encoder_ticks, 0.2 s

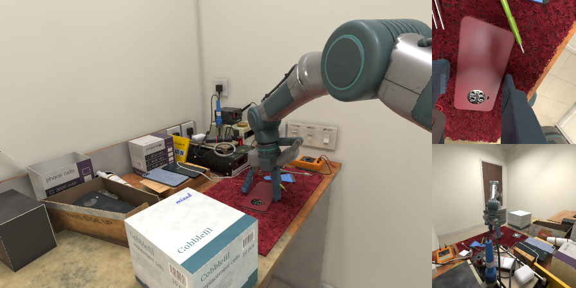R joints -8 64 56 -7 67 -132, 729 65 29, -10 -13 -99, -60 -79 16, 90. Torso joints 118. Camera 78 315 442, 94 -11 -33, -13 -99 -5
1962,2772,2686,1969,2810,546,90,118

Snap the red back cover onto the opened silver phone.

1959,2779,2678,1965,2812,551,75,118
